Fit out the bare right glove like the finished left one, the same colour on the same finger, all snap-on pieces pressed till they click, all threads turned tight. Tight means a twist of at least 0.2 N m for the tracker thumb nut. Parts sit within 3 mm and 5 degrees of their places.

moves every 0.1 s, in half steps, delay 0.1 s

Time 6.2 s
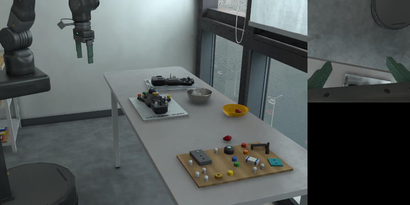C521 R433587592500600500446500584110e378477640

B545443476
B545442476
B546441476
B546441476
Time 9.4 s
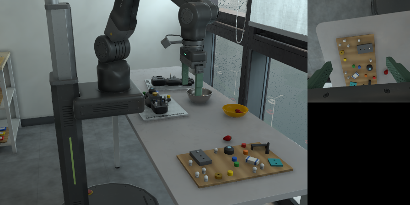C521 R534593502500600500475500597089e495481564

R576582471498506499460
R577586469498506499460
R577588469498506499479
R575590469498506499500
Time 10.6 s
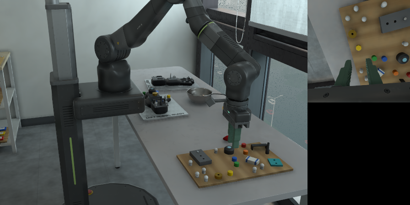C521 R566633489500600500485500599028e524512545

R499498502
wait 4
R496496502
hold
hold
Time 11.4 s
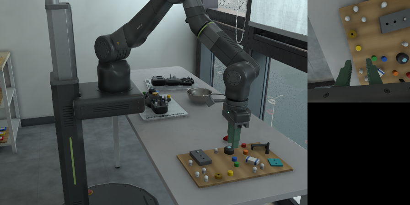C521 R566633489500600500485500599028e524512545

hold
R498520503
R498542503
R499562502
R500572500
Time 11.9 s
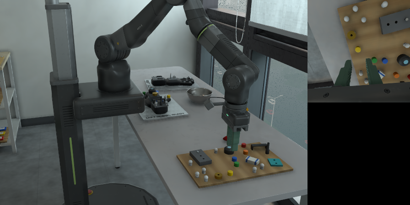C521 R565637489500600500485500599028e525515544

R498574499
R497568500
R499556502
R499542502
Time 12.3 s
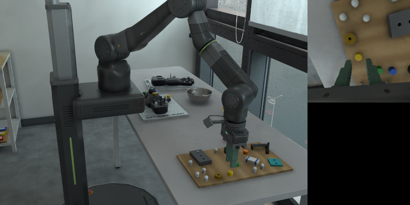C521 R565652489500600500485500599028e530525540

R499528502
R497518500
R499508502
hold
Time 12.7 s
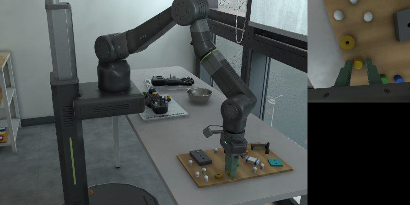C521 R566660489500600500485500599028e532530539

hold
hold
R497498500500500500472
hold
hold
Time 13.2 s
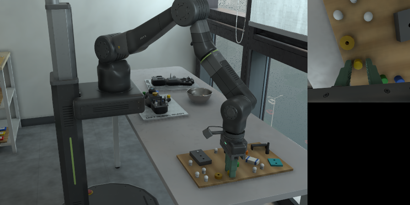C521 R565660489500600500485500599017e532530539

hold
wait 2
R499484507
R499462517
R500446546
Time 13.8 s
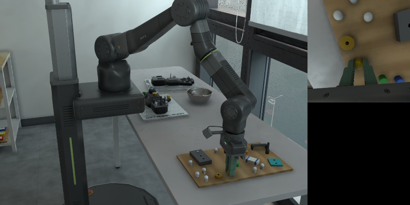C521 R565659490500600500485500599016e532529539

R499446586
R499452616
R499462631
R498472636
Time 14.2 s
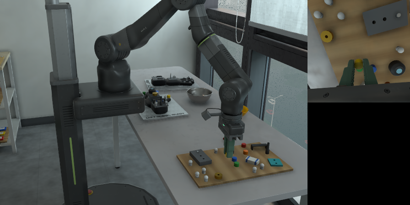C521 R566649505500600500485500599016e531516550

R497478637
R495480636
R495482636
R494484638
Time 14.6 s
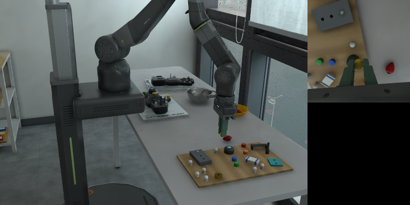C521 R566644534500600500485500599016e532505568

R491486638
R491488638
R491490638
R490490637
